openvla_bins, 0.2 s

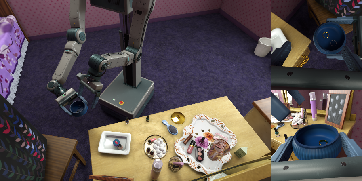R -314 96 896, 77 55 -33, -64 60 -49, 91. L -255 48 847, -38 85 37, -73 -52 45, 104. Camera 1655, -1 -64 -77

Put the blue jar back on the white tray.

128 128 128 128 128 128 189 106 129 128 127 129 131 241
